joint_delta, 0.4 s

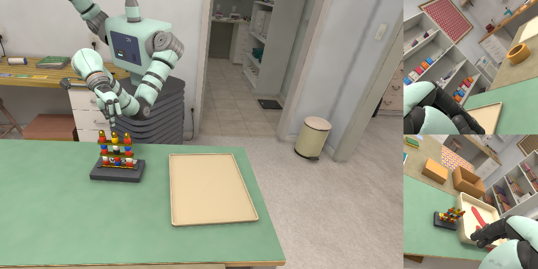R joints 151 47 -85 89 -108 112 -142, 406 4 474, 0 0 -100, 100 0 0, 81, tips 13 -10 103, 18 89 104, 3 90 105. L joints 50 12 14 103 2 -146 102, 519 419 178, 12 32 -94, -7 -94 -33, 0, tips 17 -37 67, 15 -41 105, 5 -37 62. Torso joints 238. Base. Camera 882 936 536, -73 -44 -53, -56 82 9

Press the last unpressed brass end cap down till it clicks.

L517478485464476508523500t500500500i500500500m500500500 B500500500
